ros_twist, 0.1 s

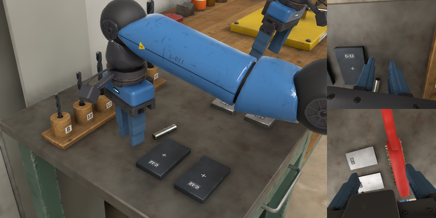R 504 -102 984, 24 6 -97, -7 -99 -8, 94. L 607 269 904, -1 -3 -100, 97 -22 0, 28. Camera 240 667 1308, 50 -68 -54, -80 -61 3

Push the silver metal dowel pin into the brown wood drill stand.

right_twist: {linear: {x: 0.000, y: 0.000, z: 0.000}, angular: {x: 0.00, y: 0.00, z: 0.00}}
right_gripper: {position: 0.094}
left_twist: {linear: {x: -0.009, y: -0.049, z: 0.007}, angular: {x: -0.06, y: -0.06, z: 0.09}}
left_gripper: {position: 0.021}
